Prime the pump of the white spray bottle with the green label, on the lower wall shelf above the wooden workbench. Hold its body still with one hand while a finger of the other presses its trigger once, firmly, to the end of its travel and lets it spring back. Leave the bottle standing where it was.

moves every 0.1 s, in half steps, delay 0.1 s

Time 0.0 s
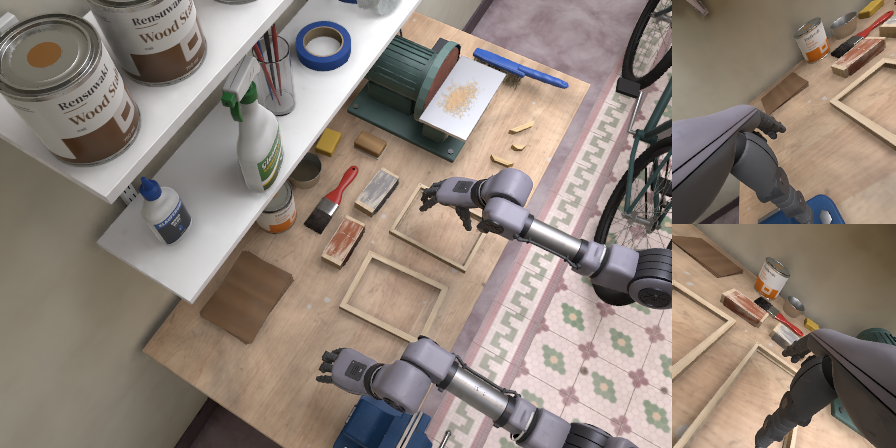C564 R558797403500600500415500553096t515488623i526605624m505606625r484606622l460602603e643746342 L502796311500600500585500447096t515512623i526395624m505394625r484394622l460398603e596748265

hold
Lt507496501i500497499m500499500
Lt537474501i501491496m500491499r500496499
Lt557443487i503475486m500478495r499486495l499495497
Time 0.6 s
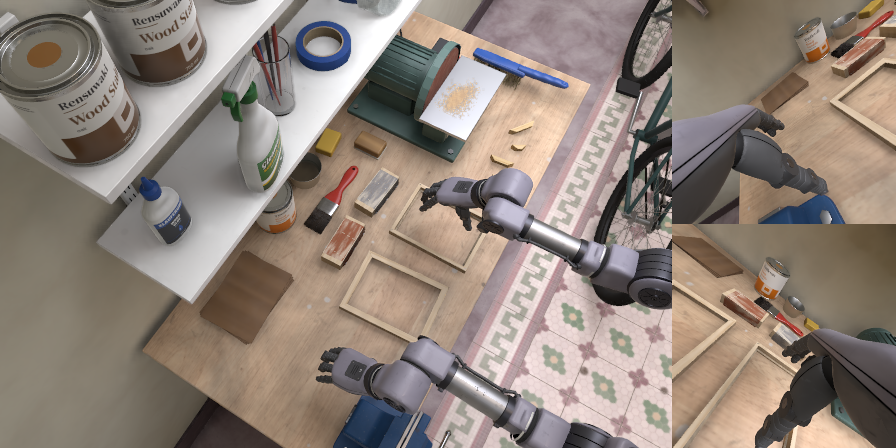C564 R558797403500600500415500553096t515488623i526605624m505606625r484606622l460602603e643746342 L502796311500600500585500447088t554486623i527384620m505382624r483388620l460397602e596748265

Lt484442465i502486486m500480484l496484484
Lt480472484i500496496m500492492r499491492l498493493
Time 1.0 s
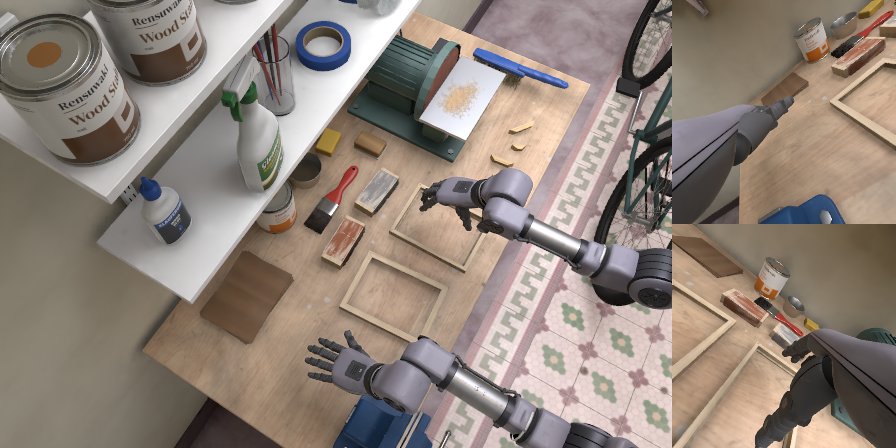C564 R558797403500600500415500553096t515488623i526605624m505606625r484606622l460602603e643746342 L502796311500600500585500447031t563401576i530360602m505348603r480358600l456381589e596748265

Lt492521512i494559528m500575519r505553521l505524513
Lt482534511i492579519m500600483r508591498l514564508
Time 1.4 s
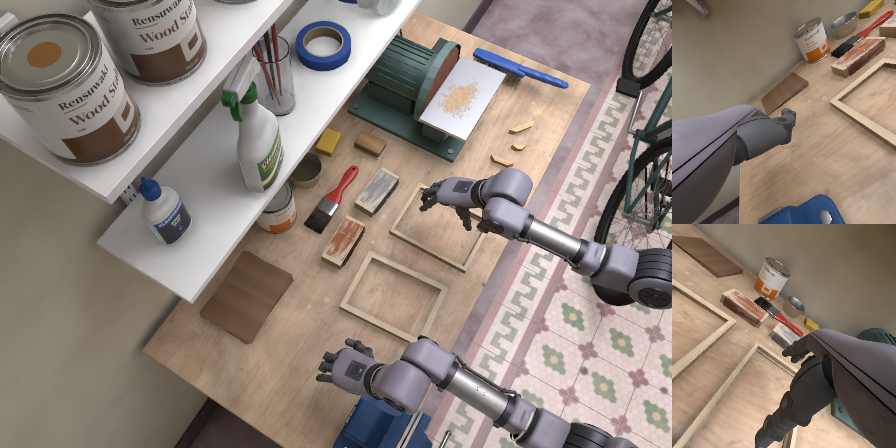C564 R558797403500600500415500553096t515488623i526605624m505606625r484606622l460602603e644746342 L502797311500600500585500447000t551419587i524417629m505426619r486416619l464413604e596748265

Lt481522493l503516464
Lt490510496i500504499r500501492
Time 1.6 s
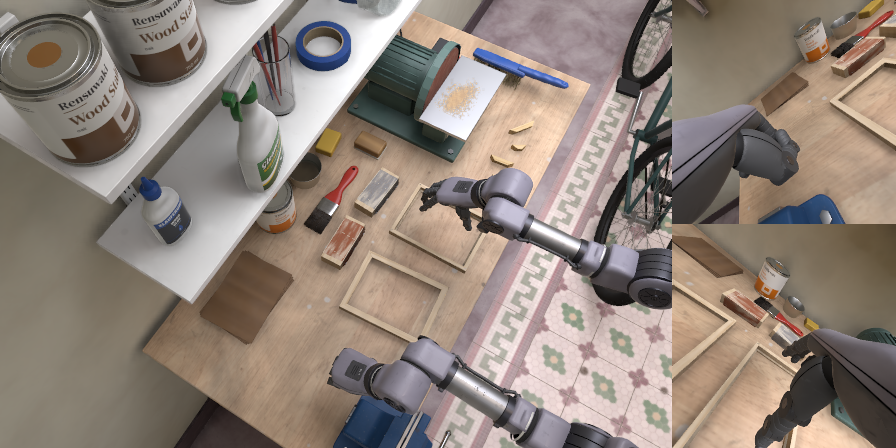C564 R558797403500600500415500553096t515488623i526605624m505606625r484606622l460602603e644746342 L502797311500600500585500447000t532445586i521451625m505456580r489460577l473460575e596748265

Lt495502497i500502500m500500498r500500495
Lt498502498m500500499 B502505500
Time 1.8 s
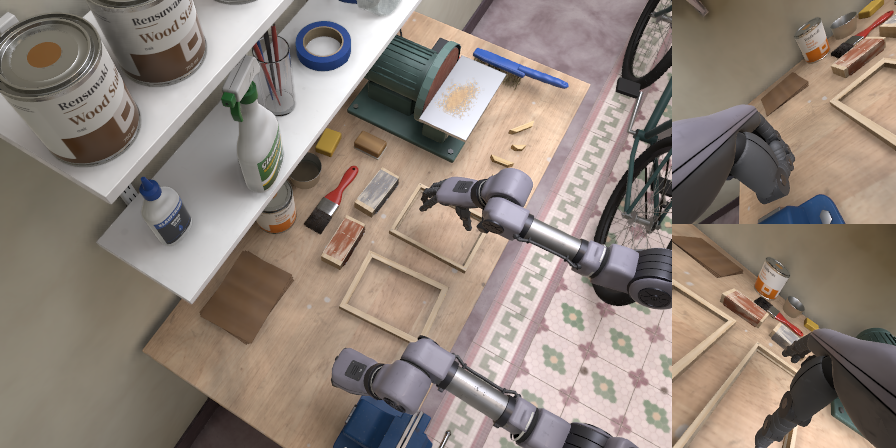C564 R558797403500600500415500553096t515488623i526605624m505606625r484606622l460602603e644746342 L502796311500600500585500447000t523454582i520452625m505456575r489460570l473462560e596748265

B508516499
B516530498
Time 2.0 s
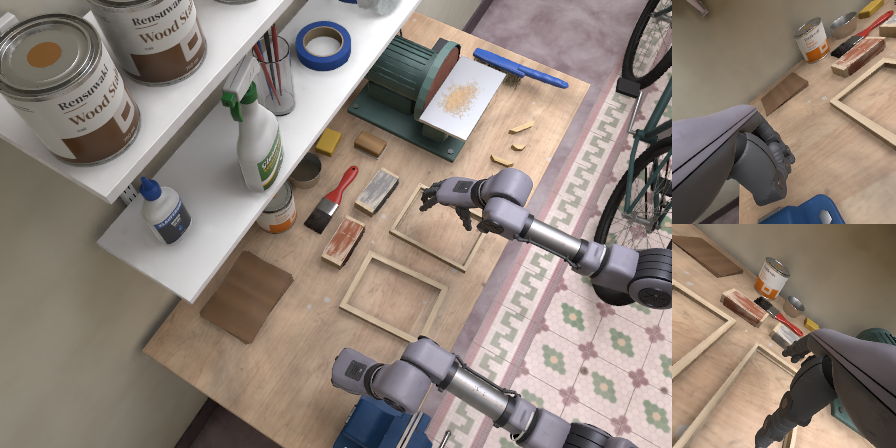C564 R558797403500600500415500553096t515488623i526605624m505606625r484606622l460602603e643746342 L502797311500600500585500447000t522455581i520453625m505456574r489460567l473462559e595748265

B521539498
B522541497
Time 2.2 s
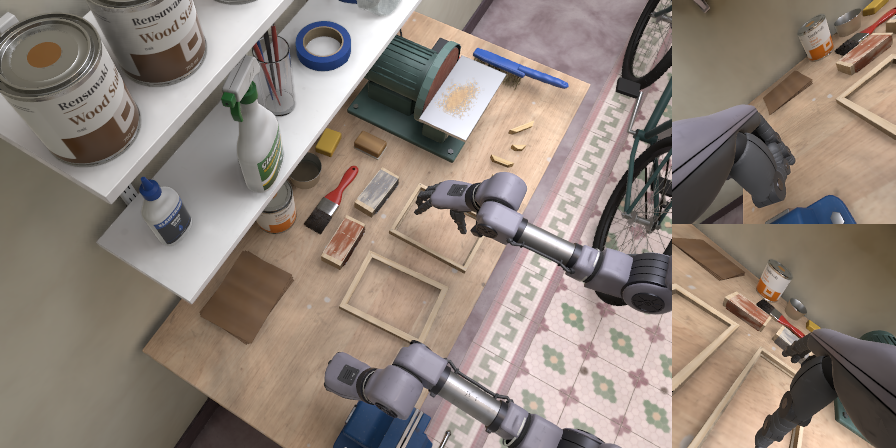C564 R553797400500600500415500553096t515488623i526605624m505606625r484606622l460602603e637746339 L496797308500600500585500447000t521456580i520454624m505456574r489460567l473462559e589748262

B519535498
B512522499
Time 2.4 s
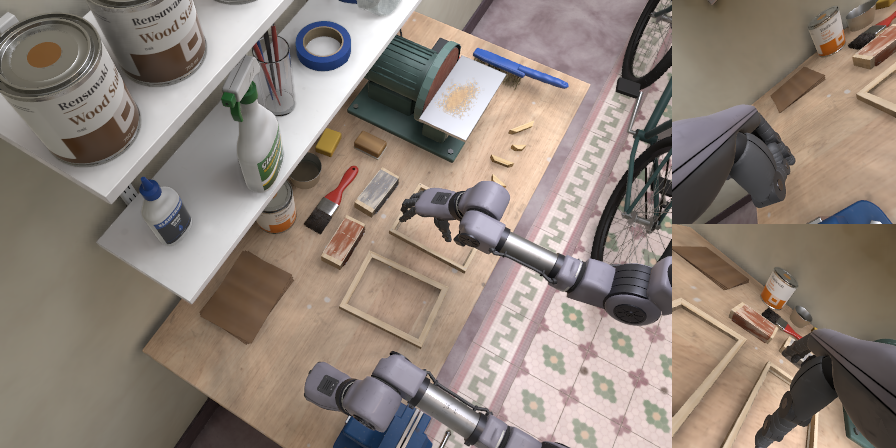C564 R543796394500600500416500554096t515488623i526605624m505606625r484606622l460602603e629746334 L486796303500600500584500446000t521456580i520454624m505456574r489460567l473462559e580748257

hold
hold
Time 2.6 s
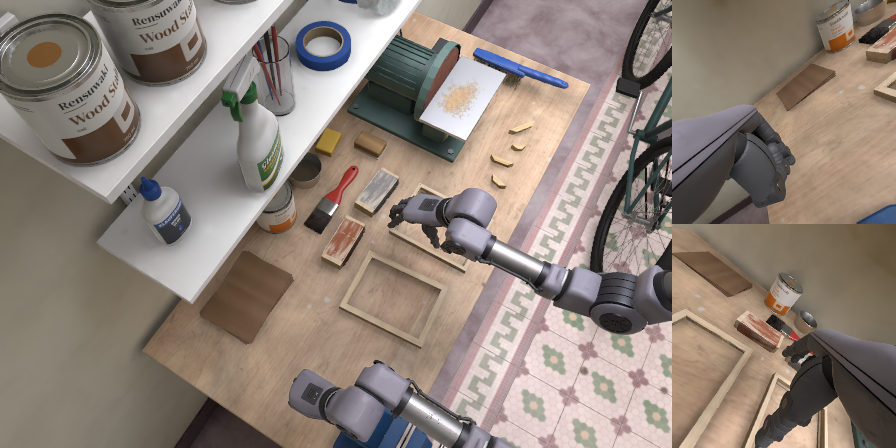C564 R537796391500600500416500554096t515488623i526605624m505606625r484606622l460602603e623746330 L480796300500600500584500446000t521456580i520454624m505456574r489460567l473462559e574748254

hold
hold
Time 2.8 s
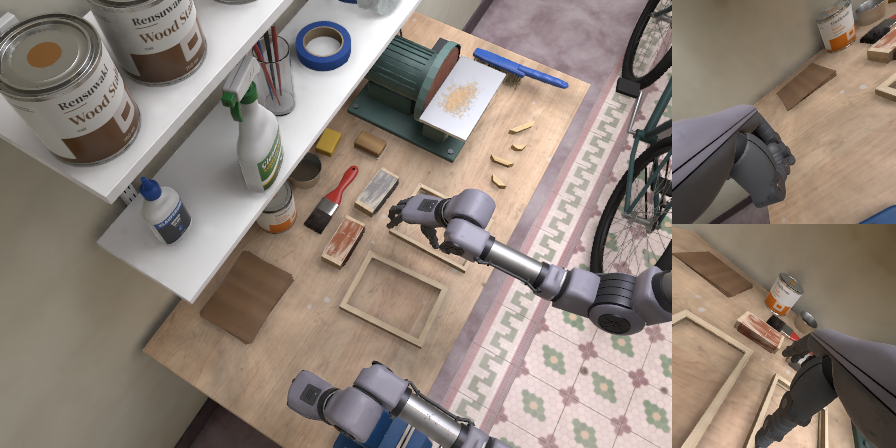C564 R539797392500600500416500554096t515488623i526605624m505606625r484606622l460602603e623746330 L481797300500600500584500446000t521456580i520454624m505456574r489460567l473462559e574748254

hold
hold
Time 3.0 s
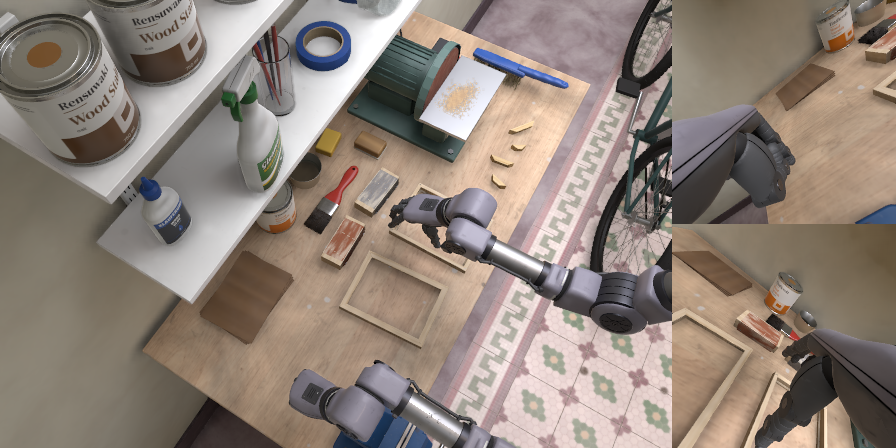C564 R539797392500600500416500554096t515488623i526605624m505606625r484606622l460602603e623746331 L481796300500600500584500446000t521456580i520454624m505456574r489460567l473462559e575748254

R486478507498504509500t500501500i500499500m500499500r500499500l500499500 L496474515507496501500
R473452514494506516500t500504501i500496501m500495500r500496500l501497502 L490444531514492502500
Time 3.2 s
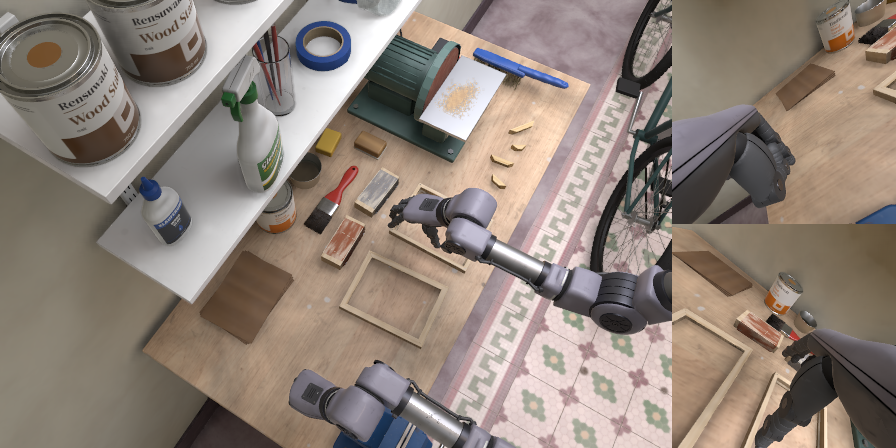C564 R539797392500600500416500554096t515488623i526605624m505606625r484606622l460602603e623746331 L481797300500600500584500446000t521456580i520454624m505456574r489460567l473462559e575748254

R461430515493508520500t500507501i499493501m500492500r501492500l501495503 L485422545520488501500
R458422512492510525500t500508501i499491501m500490500r501491500l502493503 L486414548523486501500
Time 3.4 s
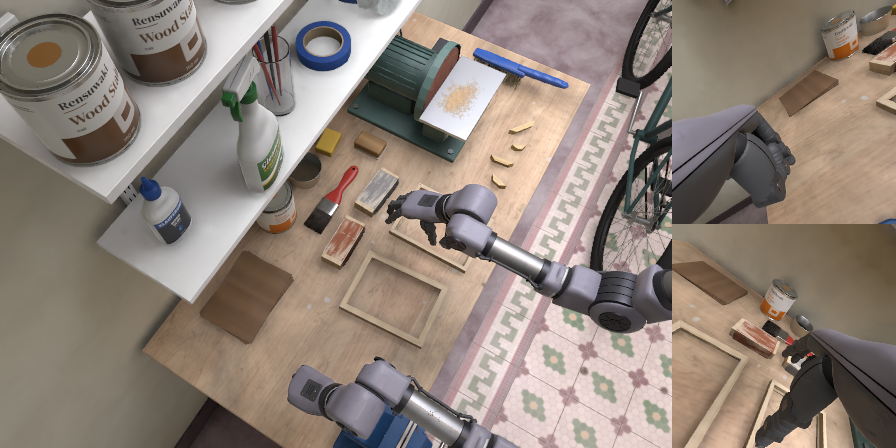C564 R535791393494600498417496556096t515490623i526603625m505604625r484604622l461601604e622746332 L480791304499600505586503449000t521456580i520454624m505456574r489460567l473462559e574748255

R455414507491512529500t500506500i500495500m500495500r501490500l502493503 L488410545527486502500
R456410505490512531500t500505500i500496500m500495500r500495500l501497501 L490408546528484500500
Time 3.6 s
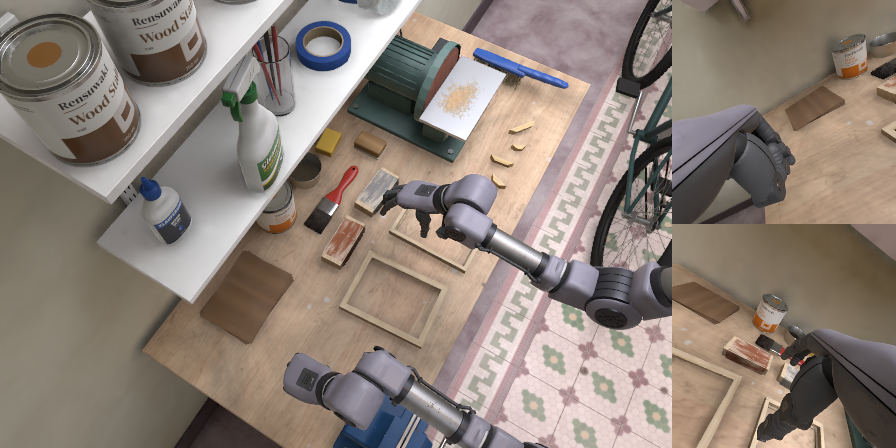C564 R530783394485599495420490559088t515495624i525597626m505598625r485598622l462596606e621745333 L479781309498599514589508454000t521456580i520454624m505456574r489460567l473462559e573746258

R456408502487512531500t500505500i500497500m500495500r500497500l500499500 L491406545530484499500
R456404502486512532500i500499500m500499500 L491404545533482499500
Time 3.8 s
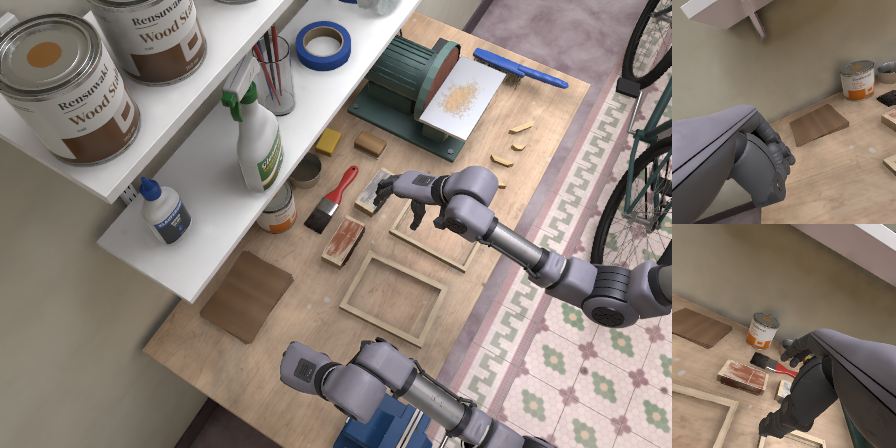C564 R525773394473596493424484563082t515499624i525595626m505595625r485593622l463590609e619744333 L477771314497597524591513461000t521456580i520454624m505456574r489460567l473462559e573745261

R462406499486510532500t500514501i500494501m500497500r500499500 L492408540531484497500
R463404497486508535500t500501500i500498500m500499500l499504499 L495406540532484496500
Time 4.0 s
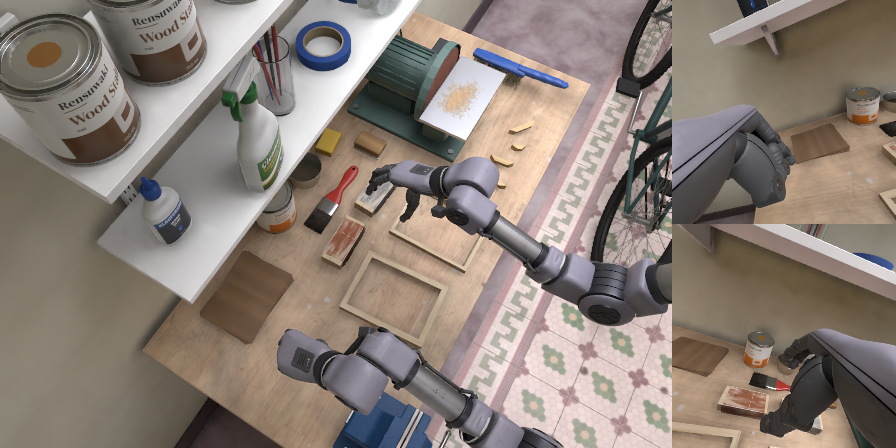C564 R520762395462592489429479568077t515501624i525593626m505593625r485592622l463587610e617742334 L476760320495593535593517469000t521456580i520454624m505456574r489460567l473462559e572744264

R463406497486508532500t500505500i500498500m500498500 L493404539532484496500
R466406497484508531500t500494499i500501499 L495406537534486494500
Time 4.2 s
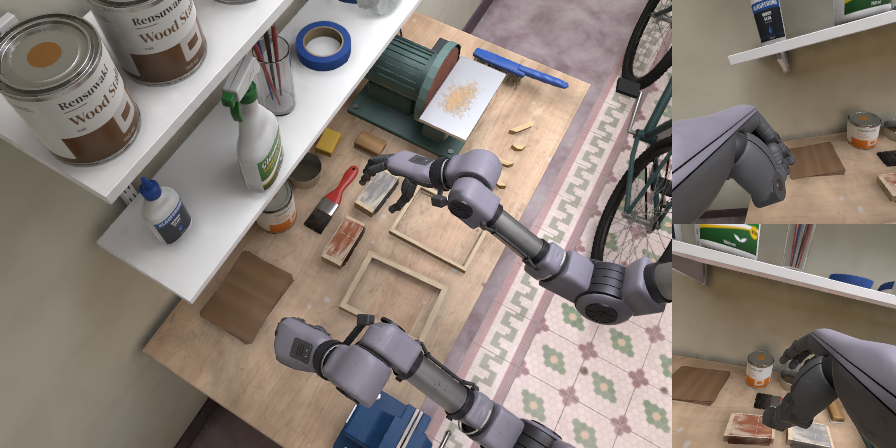C564 R515751394449585486435473571068t515508625i524590626m505592625r485592622l463588609e615741334 L476749325494588546595519477000t521456580i520454624m505456574r489460567l473462559e571742267

R467404496484508534500 L495406537535486496500
R470406495484506534500 L496406536534486494500
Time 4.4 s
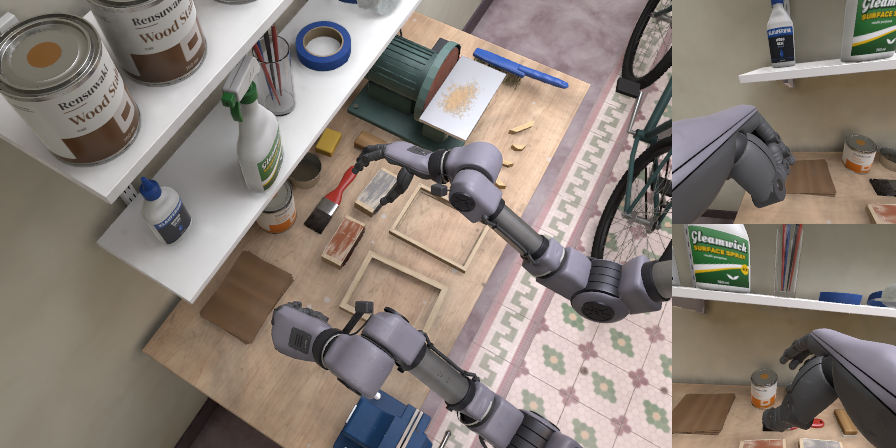C564 R511740394439577483441470575069t515507625i524590626m505591625r485592622l463590609e612739334 L475739330492582557597520485000t521456580i520454624m505456574r489460567l473462559e570740270

R470404495483506533500 L497404534534488494500
R470402495483504533500 L497402534534488494500
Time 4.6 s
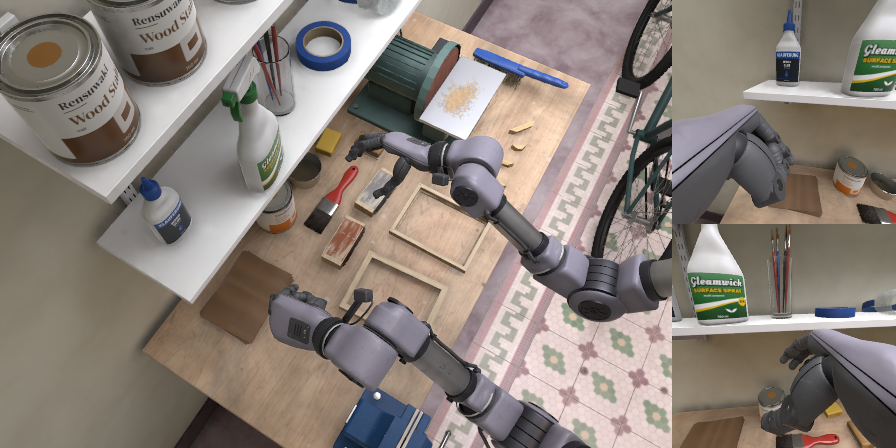C564 R507729393429568480447468578073t515503624i524591625m505591625r485592622l463590609e610738334 L474728334491574566598519493000t521456580i520454624m505456574r489460567l473462559e569737274

R470404493483504533500 L498404533535490493500
R470404493483504533500 L498404533535490493500
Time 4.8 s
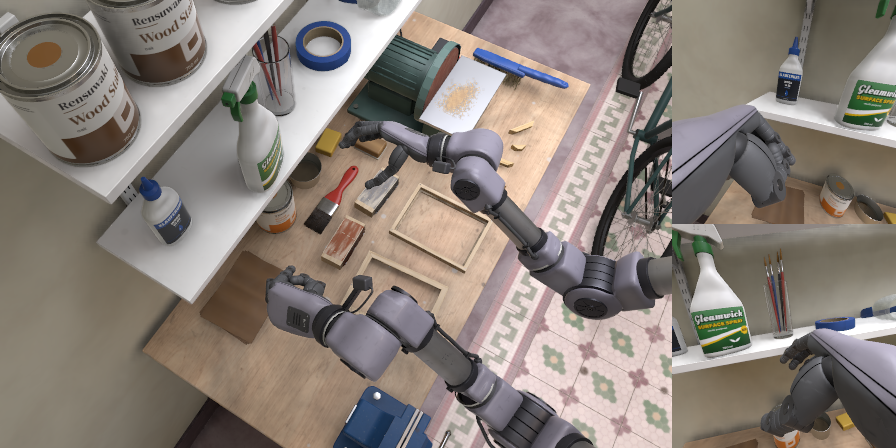C564 R503718392421557477452467581074t515502624i525591625m505591625r485592622l463590609e608735335 L474717338489565575598518499000t521456580i520454624m505456574r489460567l473462559e568734277

R467406493483502533500 L498402530534492494500
R464404493481500531500 L501400533535492493500
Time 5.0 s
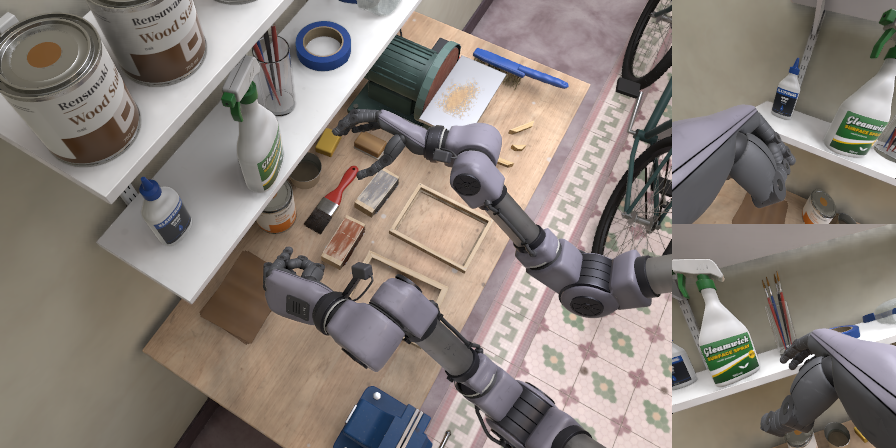C564 R500707391415546475457467584074t515502624i525591625m505591625r485592622l463590609e605733335 L474706342487555582599515505000t521456580i520454624m505456574r489460567l473462559e567731281

R465406492481500531500 L501402530534494494500
R467408493483500530500 L502404528532496496500
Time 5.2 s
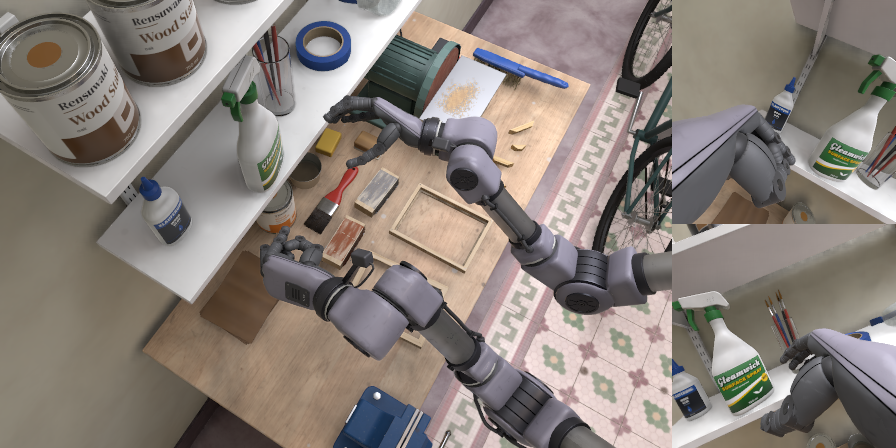C564 R496696391410533472461468587074t515502624i525591625m505591625r485592622l463590609e601730336 L474694345486544589599511510000t521456580i520454624m505456574r489460567l473462559e565728284

R468408491484498528500 L504402527531496495500
R472414492485498527500 L504402527528496495500
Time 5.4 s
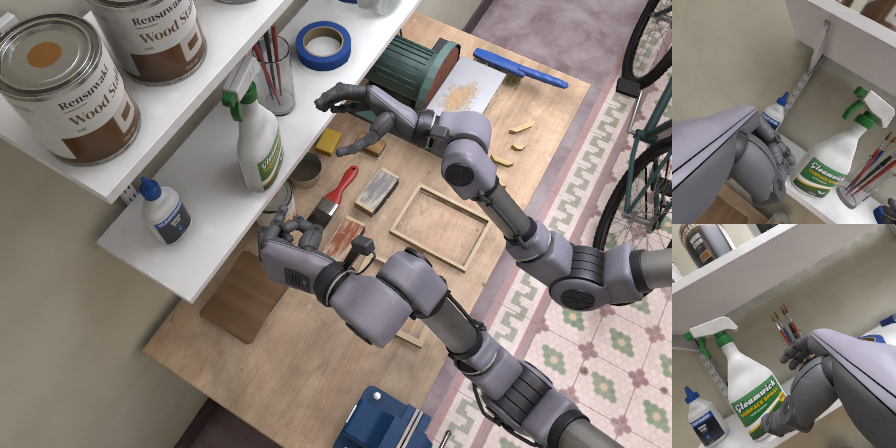C564 R492685390407521470465470589074t515502624i525591625m505591625r485592622l463590609e598726336 L474683349485533593599508513000t521456580i520454624m505456574r489460567l473462559e564724287

R478430492489498522500 L505414522524498497500
R482444493490498518500 L504428517520500498500
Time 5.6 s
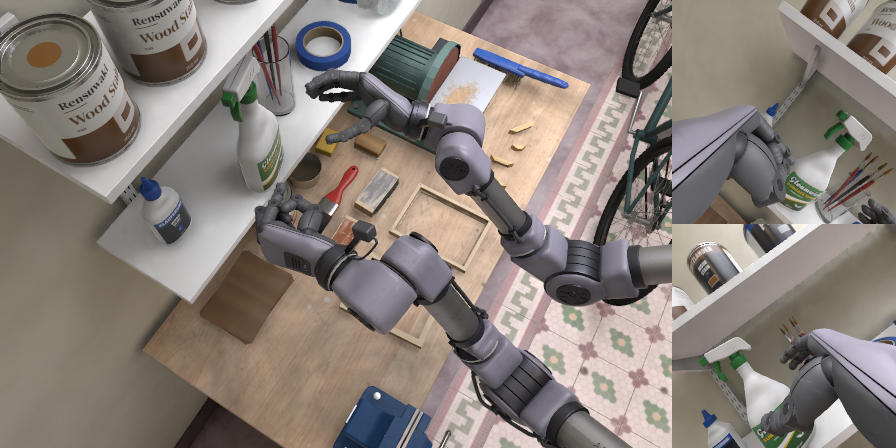C564 R489675389406510468467472590074t515502624i525591625m505591625r485592622l463590609e595722337 L474672352485524596599504515000t521456580i520454624m505456574r489460567l473462559e563719291

R490470497 L502460510
L502488501504500501500
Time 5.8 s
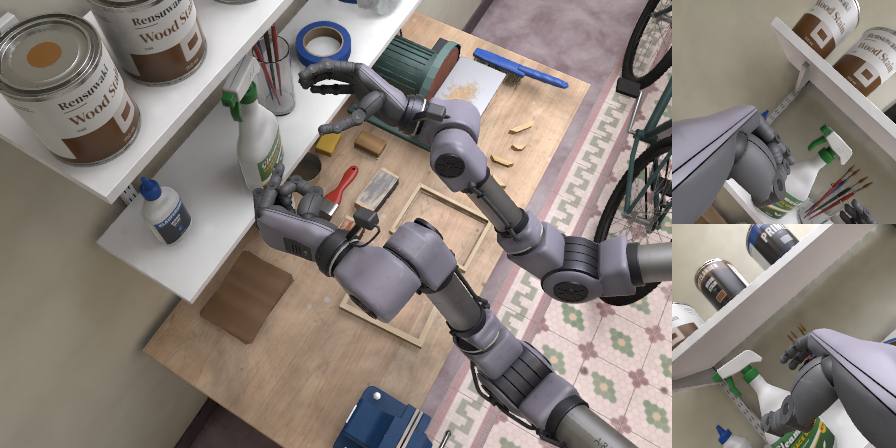C564 R487669388406502467468473591074t515502624i525591625m505591625r485592622l463590609e593719337 L475664354485516597599502515000t521456580i520454624m505456574r489460567l473462559e562715293

L501500498
L500502500500500500500
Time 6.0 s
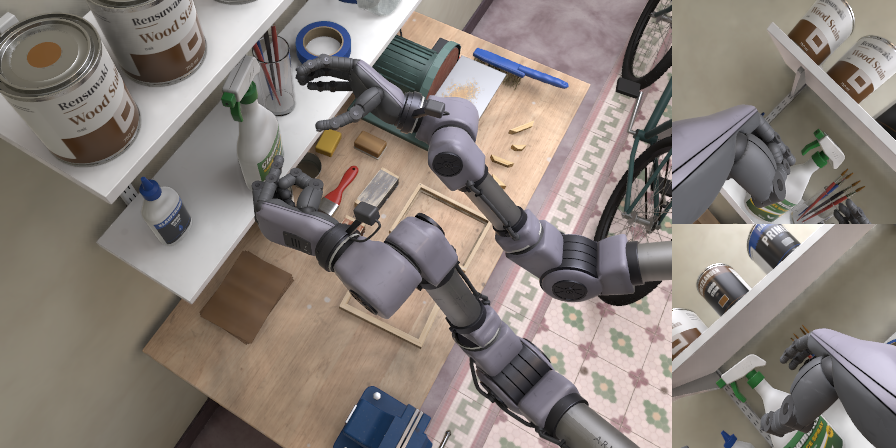C564 R486667388406501467468473591074t515502624i525591625m505591625r485592622l463590609e592718337 L475662354485515598599502515000t521456580i520454624m505456574r489460567l473462559e561715293

R499500502
R492500504 L497500503
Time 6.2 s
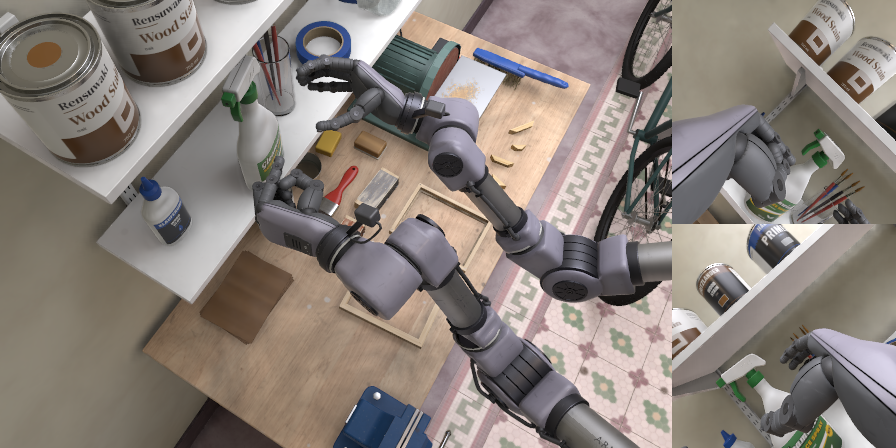C564 R486667388405501467468473591074t515502624i525591625m505591625r485592622l463590609e592719337 L475662354485514598599502515000t521456580i520454624m505456574r489460567l473462559e561715293

R483502504499502502500 L493500505
R475500505 L488500508500498500500
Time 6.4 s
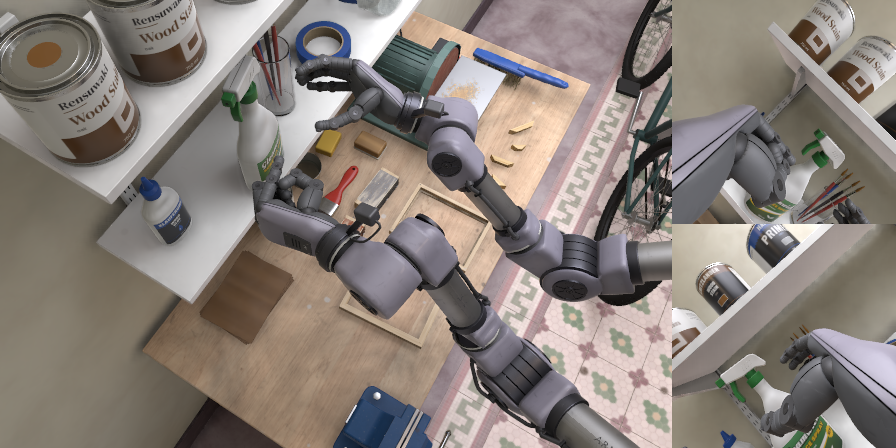C564 R485668388406501467468473591074t515502624i525591625m505591625r485592622l463590609e592718338 L475662354485515598599502515000t521456580i520454624m505456574r489460567l473462559e561715293

R465502504498502499500 L482502511
R459502505498502499500 L480502514
